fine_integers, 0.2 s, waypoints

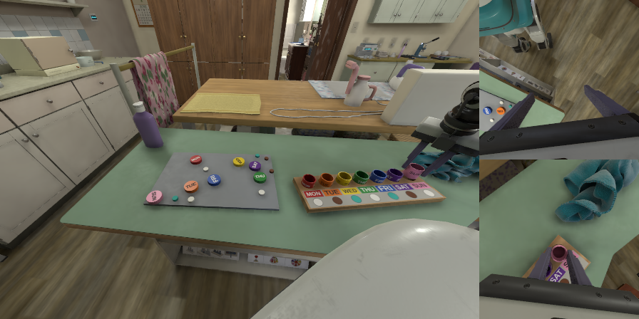R 167 -747 1000, 2 -22 -97, -99 -10 0, 39. L 380 269 1183, 0 0 -100, 0 100 0, 128. Head -32 40. Camera 143 -44 1363, 65 -40 -64, -52 -85 0
16712,-74679,99970,22156,-19944,2510,3912,38013,26928,118347,5,-31409,10,12800,-5499,6985

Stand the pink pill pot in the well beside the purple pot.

16715,-74676,99410,22157,-19942,2507,3594,38012,26926,118348,33,-31409,11,12800,-5472,7006
